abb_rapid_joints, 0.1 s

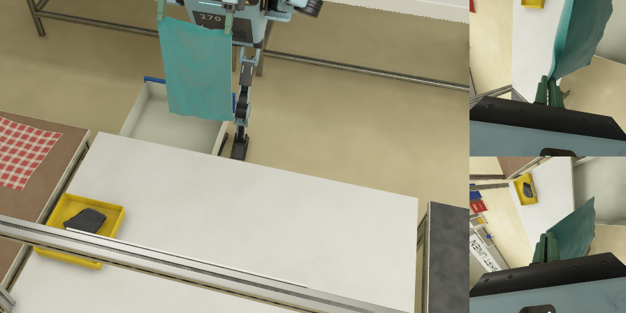R joints 157 26 -85 89 -87 97 -28, 526 -118 1331, 62 0 -79, -79 0 -62, 3. L joints 150 28 -76 92 87 -102 -27, 525 125 1318, 62 0 -79, -79 1 -62, 4. Torso joints 420. Base. Camera 1906 457 2446, -60 -13 -79, -23 97 1
T_ROB_R: MoveAbsJ [157.3,26.4,-85.1,88.7,-86.7,96.9,-27.6], vmax, fine, tool0;
T_ROB_R: g_MoveTo 2.6;
T_ROB_L: MoveAbsJ [149.9,27.8,-76.3,92.0,87.2,-102.3,-26.8], vmax, fine, tool0;
T_ROB_L: g_MoveTo 4.0;
Set_torso [419.6];
Set_base [0.0,0.0,0.0];

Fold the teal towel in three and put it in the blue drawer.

T_ROB_R: MoveAbsJ [157.3,26.4,-85.1,88.8,-86.8,96.9,-27.6], vmax, fine, tool0;
T_ROB_R: g_MoveTo 0.0;
T_ROB_L: MoveAbsJ [149.9,28.0,-76.3,92.2,87.1,-102.2,-26.8], vmax, fine, tool0;
T_ROB_L: g_MoveTo 0.0;
Set_base [0.0,-26.0,0.0];
